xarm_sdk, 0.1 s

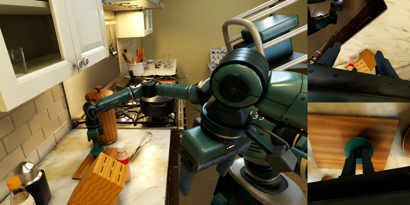R 534 -478 990, 2 0 -100, -27 -96 0, 15. L 404 193 1289, 2 -26 -97, 100 8 0, 79. Base. Camera 596 434 1565, -36 -85 -38, -91 41 -6
right.set_servo_cartesian([533.6, -478.1, 989.8, -179.9, -1.4, -15.9])
right.set_gripper_position(112)
left.set_servo_cartesian([404.3, 193.3, 1289.4, 179.9, 15.1, 94.5])
left.set_gripper_position(612)
base.move(0.0, 0.0, 0.0)

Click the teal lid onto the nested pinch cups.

right.set_servo_cartesian([531.1, -477.1, 999.5, -179.9, -1.4, -15.9])
right.set_gripper_position(63)
left.set_servo_cartesian([404.3, 193.9, 1289.6, 179.9, 15.3, 94.5])
base.move(0.0, -0.1, 0.0)
